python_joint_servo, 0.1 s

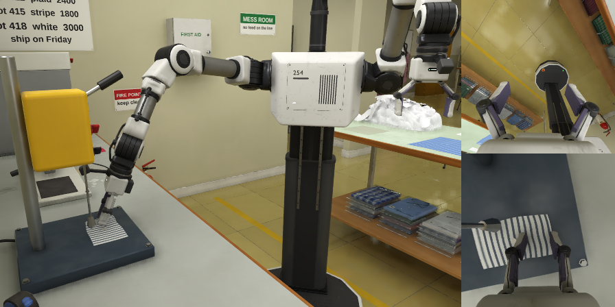R joints 106 31 69 -57 -22 76, 640 -586 48, 23 -34 -91, -83 -56 0, 44. L joints 150 0 95 0 -55 0, 563 248 358, 0 0 -100, 0 -100 0, 96. Torso joints 789. Camera 1484 -16 508, -94 -21 -27, -22 98 0
right.servo_j([1.859, 0.534, 1.203, -0.995, -0.377, 1.331])
right.gripper.move(0.044)
left.servo_j([2.618, -0.001, 1.653, 0.000, -0.963, 0.000])
left.gripper.move(0.096)
torso.move(0.789)

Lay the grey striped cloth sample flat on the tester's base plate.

right.servo_j([1.853, 0.534, 1.200, -0.993, -0.378, 1.328])
left.servo_j([2.618, -0.002, 1.652, 0.001, -0.964, 0.000])
